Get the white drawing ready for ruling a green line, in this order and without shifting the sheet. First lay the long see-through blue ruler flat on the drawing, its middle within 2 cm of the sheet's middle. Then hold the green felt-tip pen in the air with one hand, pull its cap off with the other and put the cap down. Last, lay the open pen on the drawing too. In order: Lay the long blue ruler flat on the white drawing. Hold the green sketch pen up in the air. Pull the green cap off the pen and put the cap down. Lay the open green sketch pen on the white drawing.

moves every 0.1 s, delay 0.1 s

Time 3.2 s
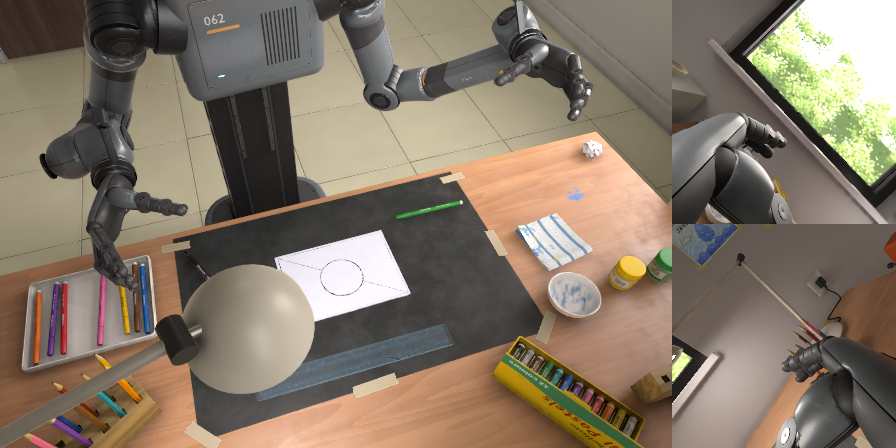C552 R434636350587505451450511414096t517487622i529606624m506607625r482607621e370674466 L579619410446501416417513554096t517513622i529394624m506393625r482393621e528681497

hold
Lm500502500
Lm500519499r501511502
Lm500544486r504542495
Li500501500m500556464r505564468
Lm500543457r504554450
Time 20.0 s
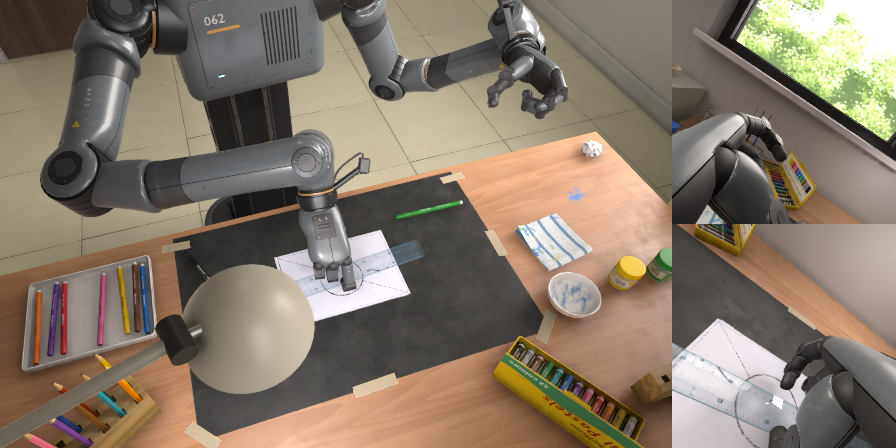C552 R498681366500600500522500402024t517518608i526574610m506544565r487542558e403633376 L572629409443529423423515562037t517493619i527423610m506457576r487460567e531679504

R497462510488497500500m500500507r500499506e503465491 L486519498513504489500t500489491i499506499
R495469514484496501500m500500505r500500504e505459491 L487519497513504489500t500489497i499505500
R495474515482495501500r500500503e507458493 L486520497514504488500t500494499i500505500
R495475515482495500500m500500502e509457495 L486519497513504488500
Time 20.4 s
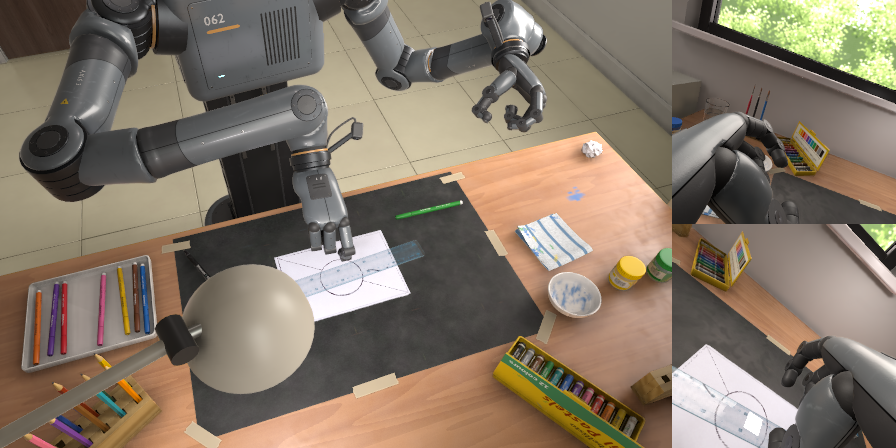C552 R496665370501598480527480406026t517517608i527575609m506543573r487541565e404620372 L566638408446553435430514570019t517479608i526431609m506457576r487460567e536676510

R495475515482495500500e514456499 L485519496513504489500t500499500
R495475515482495501500e515457501 L485519496513503489500t500498500
R495476515483495501500e519457505 L485519497514503488500
R494476515482496501500e522456508 L485520497514504488500
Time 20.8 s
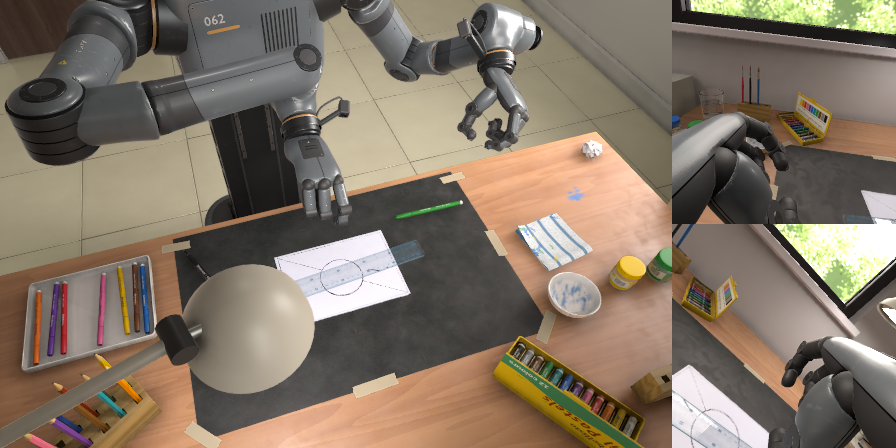C552 R493653376504587452535453419026t517517608i527575609m506544575r487541566e411596372 L559648407455576452436510576014t517476608i526434609m506457576r487460567e542671514

R494476515482496501500e523458511 L485520496513504489500t500498499i500503499m500500499r500500499
R495477515482495500500e523459514 L485520496513504489500t500498500i500499500r500501500
R495479514484495500500e523463517 L485520496513504488500t500498499i500501499r500501500
R495481512485496501500e521469517 L485520496513504488500t500499500i500498500r500500501
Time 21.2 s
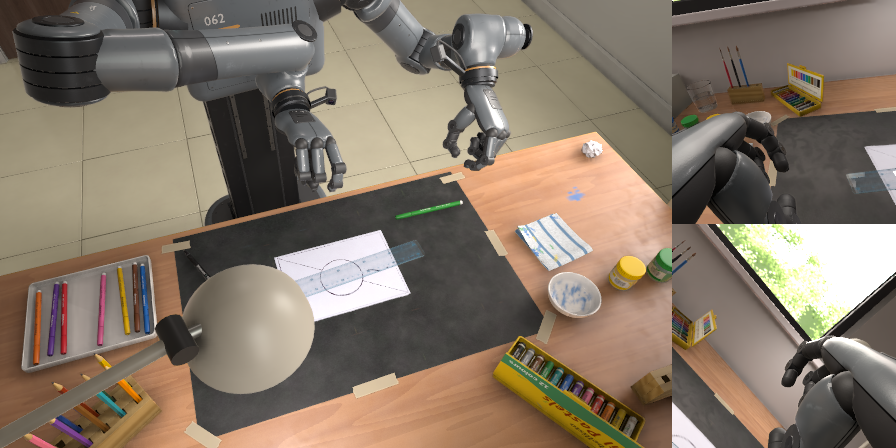C552 R491644380508573433539436434026t517517608i527575609m506544575r487541566e418583376 L554657406465588469442505581012t517474608i526435609m506456575r487460566e548667514

R497485508489498501500e516478513 L485521496514504489500
R498491505493499500500e511486510 L486523496513504489500i500499501e515491486
R499496502e505492505 L488528497511503490500e509495491
L490532498509502492500e503498497
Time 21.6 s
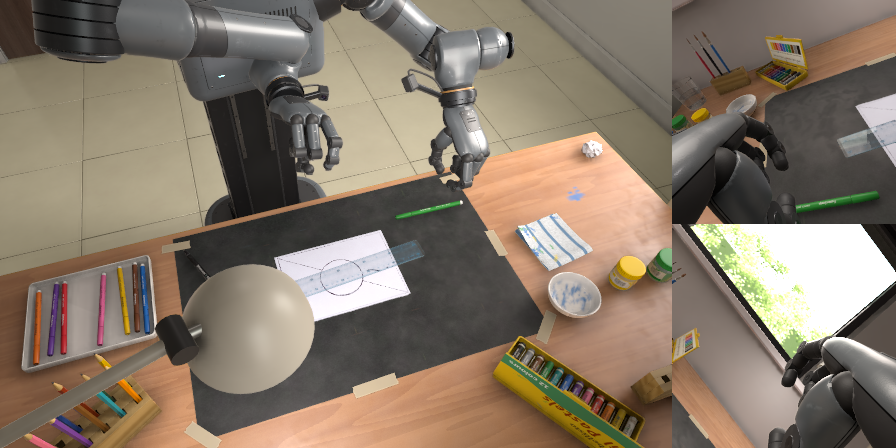C552 R490638383510563423541427446026t517517608i527575609m506544575r487541566e425572382 L548667405480597489447499585011t518473607i526434609m506457575r487460567e555663509

L493527499505502496500e499500501
L497518499
L500509500500500500500
hold
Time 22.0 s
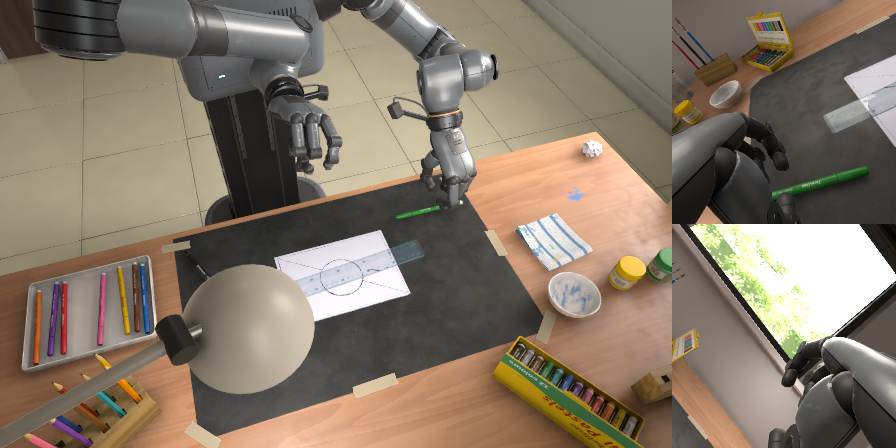C552 R490638383510563423541427446026t517517608i527575609m506544575r487541566e425572383 L546677404485599496448496586011t518473607i526434609m506457575r487460567e556663509

hold
hold
L500505498
L501511497
L501517497e501497504
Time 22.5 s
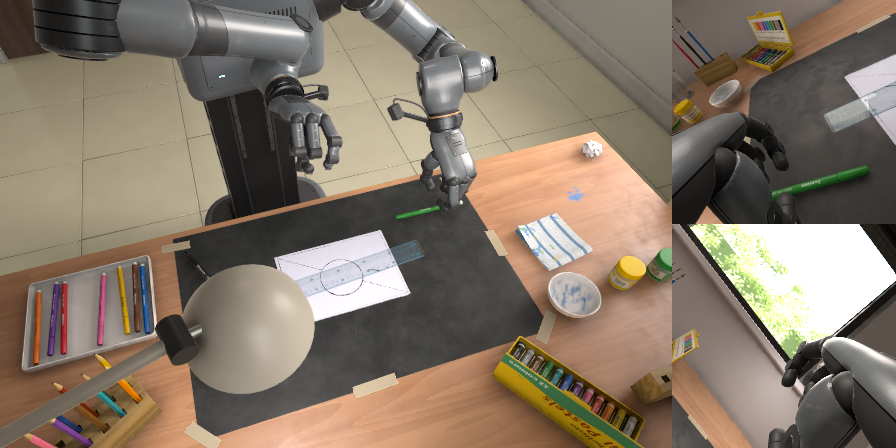C552 R490638383510563423541427445026t517517608i527575609m506544575r487541566e425572383 L546679404485599496448496585011t518473607i526434609m506457575r487460567e555663510

L500519497500501500500e505492506
L501516499e504493505
L500511500
L500505500
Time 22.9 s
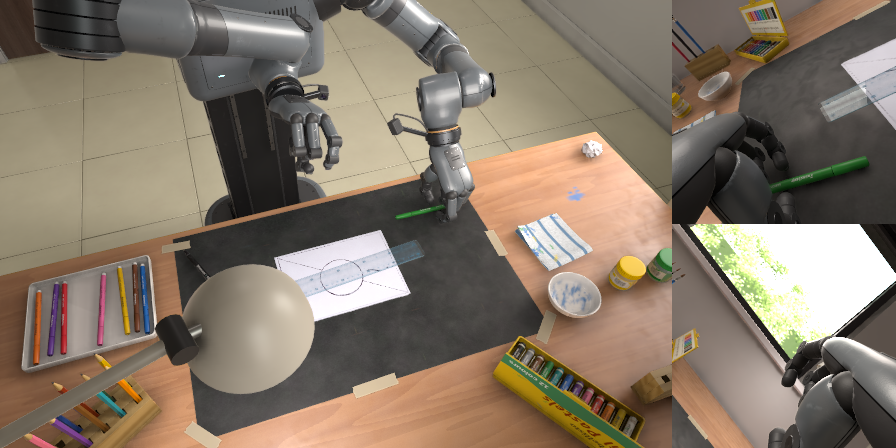C552 R490638383510563423541427445026t517517608i527575609m506544575r487541566e425572383 L547686403485599496449496586011t518473607i526434609m506457575r487460567e557661511

hold
hold
L500502501t500498500i500502501
L500501501t500495501i500504501
hold
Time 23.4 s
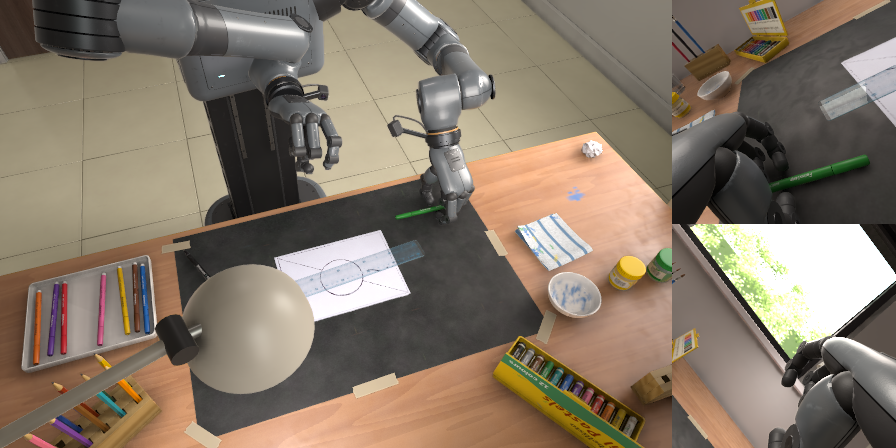C552 R490638383510563423541427445026t517517608i527575609m506544575r487541566e425572383 L547686403485599495449496586010t518473607i526435608m506457575r487460567e556661512

Li500504500
Lt500498500i500505500
hold
L500501500t500499500i500505500
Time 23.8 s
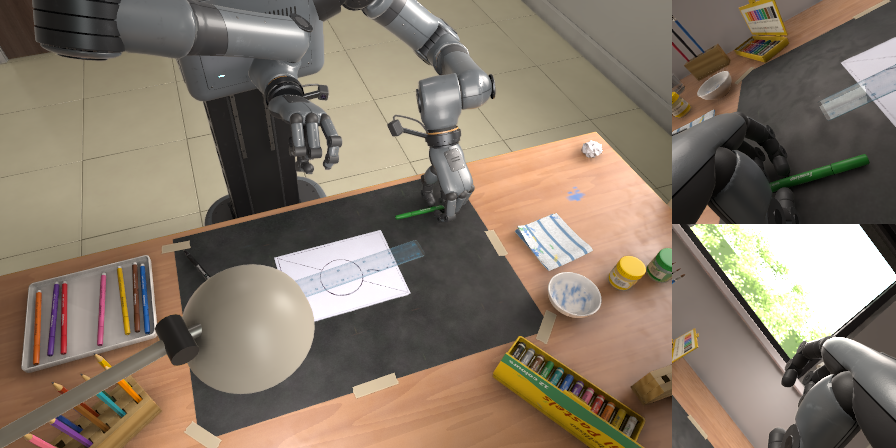C552 R490638383510563423541427445026t517517608i527575609m506544575r487541566e425572383 L547686403485599495449496586003t518468608i525441609m506457575r487460567e557661512

Lt500498500i500504500
Lt500497500i500504500
Lt500496500i500504500
Lt499500500i500501500
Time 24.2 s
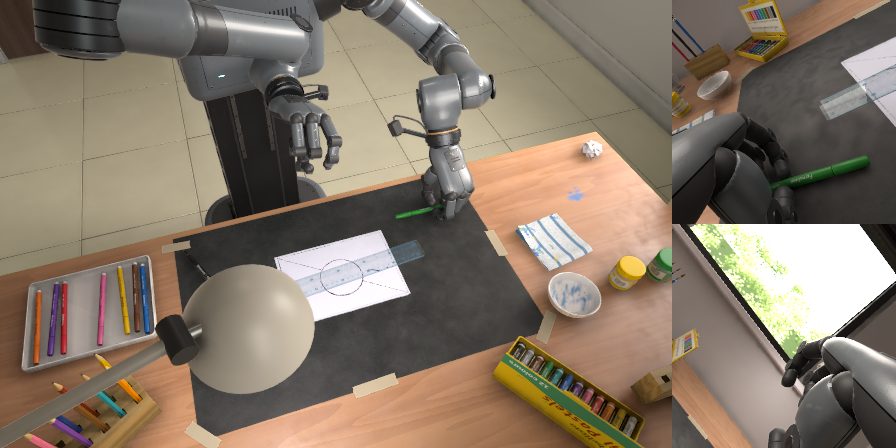C552 R490638383510563423541427445026t517517608i527575609m506544575r487541566e425572383 L547686403485599496449496586000t518467608i525445609m506457575r487460567e557661512

Lt500498499i500502499m500500499r500500498
Lt501496498i500504497m500500497r500500497
Lt501495497
Lt501494497i500506497m500500497r500500497
Lt501494498m500500497r500500497
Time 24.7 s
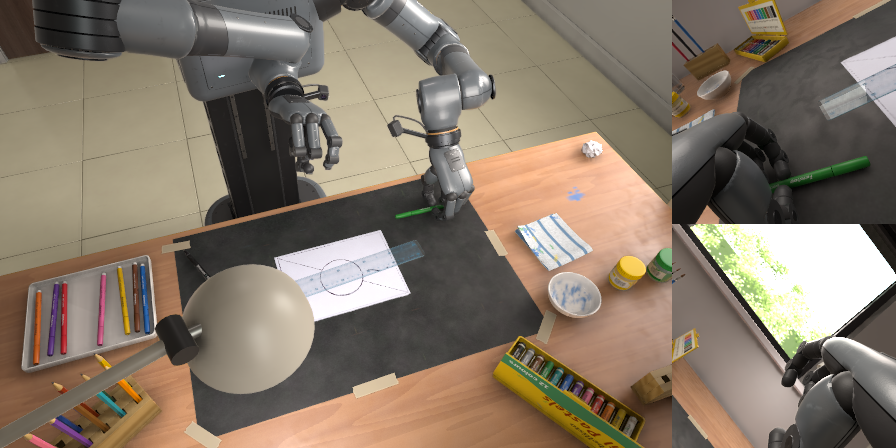C552 R490638383510563423541427445026t517517608i527575609m506544575r487541566e425572383 L547686403485599496449496586000t518466607i525446608m506456572r487460565e557661512

Lm500500497r500500497
Lt501493498m500500497r500500497
R500501500 L500499500t502489495i499510494m500500497r500500497
R500503499e503495503 L500496500t502485493i499513492m500500497
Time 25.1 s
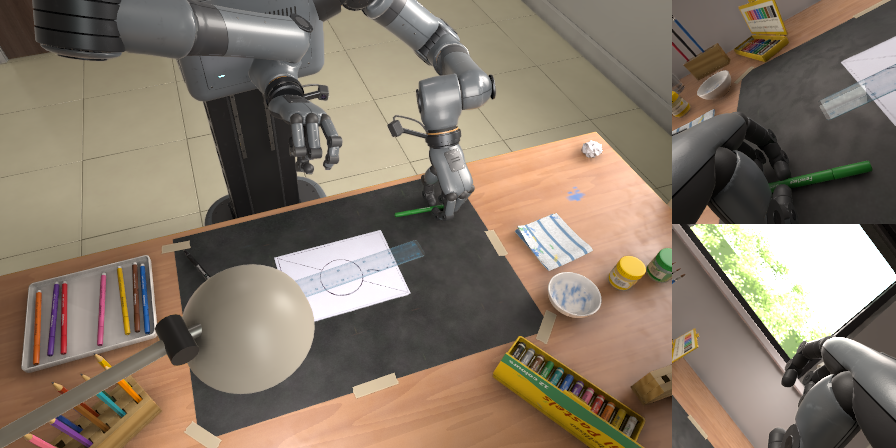C552 R490638383510563423541427445026t517517608i527575609m506544575r487541566e425572383 L547686403485599496449496586000t517465607i525447608m506456568r487460561e557661512

R500503498e504492505 L499491500t503486493i499514491m500500497r500499498
R500503499e505493505 L498485499t504485493m500500497r500499498
R501503500e506495505 L491475496499499503500t504489495i499511493m500499498
R502504499e507496505 L483468491498498508500t504490496i499510494m500499498r500499498
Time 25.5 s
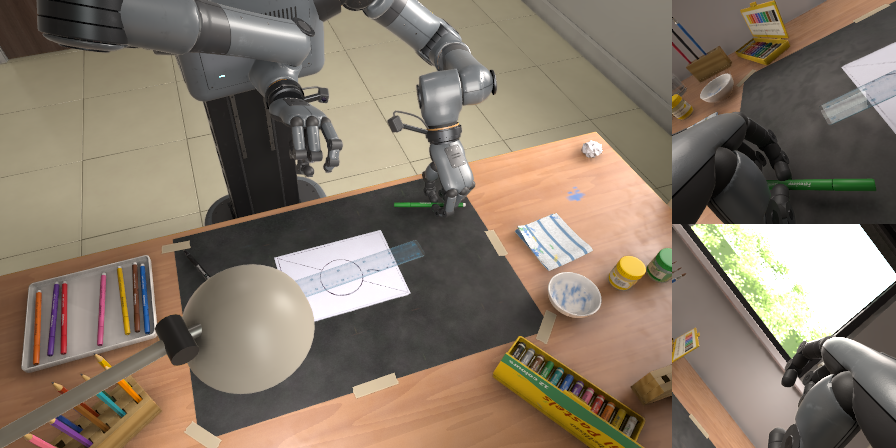C552 R490639383510563423541427445026t517517608i527575609m506544575r487541566e427570384 L546682403485599496449496586000t515463606i524447609m506456565r487459558e558660510

R504506499e510497505 L474470487496497512500
R506508499e512499505 L468476485495496515500t504492497i499509494r500499499
R507508500e512500505 L468483486495496517500t504494498i500507496r500499499
R507508500e512500505 L471488487495496518500
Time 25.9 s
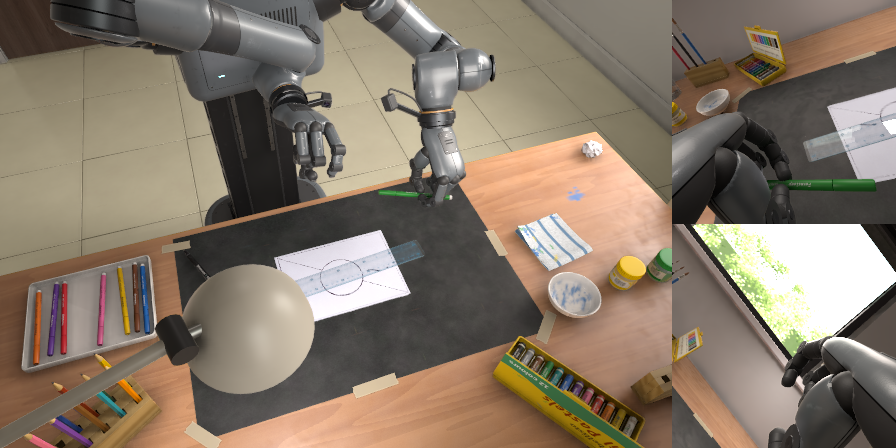C552 R492642382510563423541427445026t517517608i527575609m506544575r487541566e433569387 L533669397466593488446491584000t516464607i524447609m506455563r487458556e556665499

R506507500500499500500e511499505 L472491487495496518500t503492496i499509494
R505506500e510498506 L473493488495495518500t503494497i500507495
R504505500e509497506 L475494489495495517500
R503503500e507497506 L477495490495496515500
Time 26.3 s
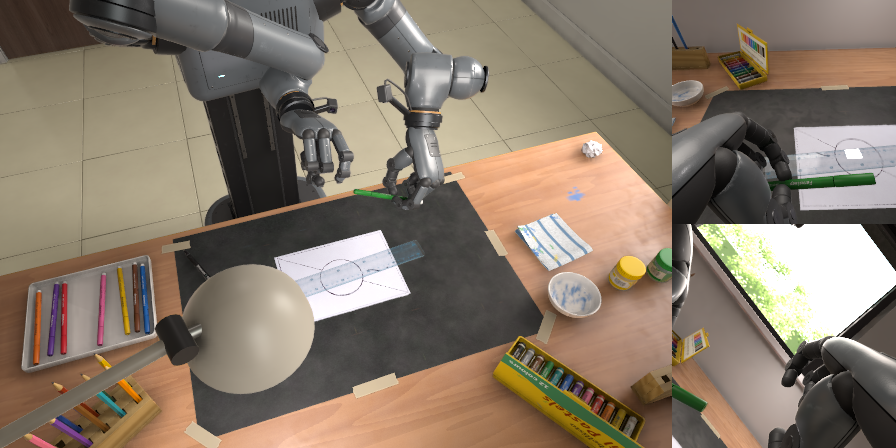C552 R494645382510563423542427446026t517517608i527575609m506544575r487541566e436568389 L522665391446582480444483581000t516464607i524447609m506455563r486457556e550670495

R503503500e507496507 L483496492496498511500t503493497
R503503500e507497507 L489498495498499507500
R502502500e505498504 L495499498499499504500
hold
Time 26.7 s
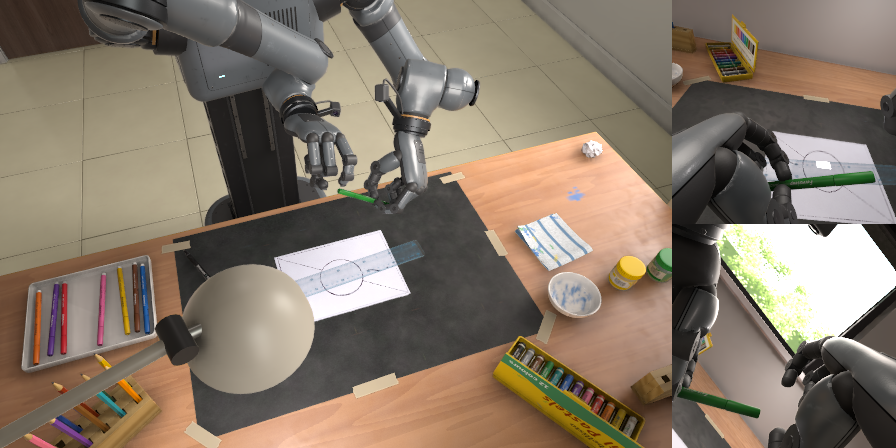C552 R496646382510563423542427446026t517517608i527575609m506544575r487541566e440567392 L514663388434570474444477580000t517464607i524447609m506455563r486457556e544675494

hold
hold
R501502501499502500500t500506499i499495500e507502503
R503505502498504499500e516504508
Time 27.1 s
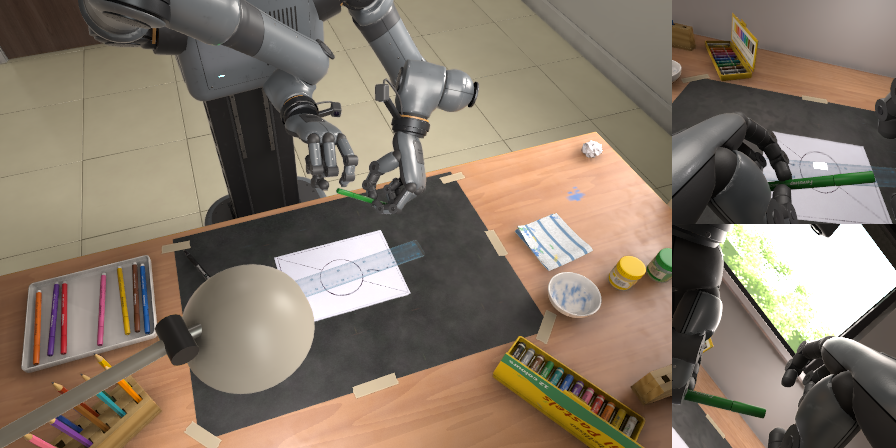C552 R496647382510563423542427446026t517517608i527575609m506544575r487541566e441567392 L514663388433570473444477580000t517464607i524447609m506455563r486457556e544675494

R506510504497506499500e526508513 L500500500
R509514505496507498500t500502500i499495500e533513517
R511513504497505499500i499495500e527512515
R510510503t500501500e517507511
